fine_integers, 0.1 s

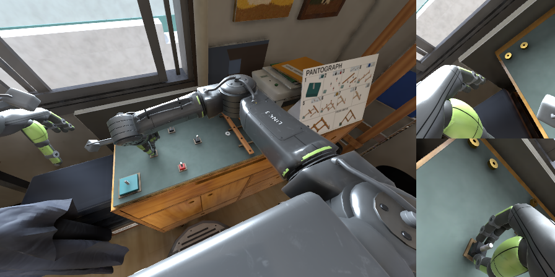R 465 70 41, -11 -11 -99, 99 -2 -10, 15, tips 15 32 124, 24 62 125, 7 62 125, -10 43 56, -22 41 51. L 440 252 206, 0 0 -100, -100 0 0, 96, tips 15 12 123, 21 -106 124, 4 -106 125, -13 -107 122, -28 -104 102. Base. Head -21 51. Camera 94 -25 500, 58 -23 -78, -36 -93 0
46522,7040,4087,22291,21937,-2405,1530,1519,3163,12403,2408,6170,12532,667,6216,12501,-995,4319,5576,-2183,4149,5104,44009,25192,20588,22181,-22199,1,9600,1502,1196,12309,2112,-10564,12424,395,-10618,12530,-1256,-10691,12154,-2814,-10438,10222,0,0,0,-3724,8902

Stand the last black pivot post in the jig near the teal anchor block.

46447,6982,3774,22316,21893,-2470,55,1719,4463,12003,2208,5371,12332,620,5514,12217,-1008,4346,5562,-2142,4149,5099,43997,25139,20611,22181,-22209,-10,9600,1501,1196,12309,2112,-10564,12424,395,-10617,12530,-1257,-10692,12154,-2815,-10437,10222,-3,-1,1,-3704,8906
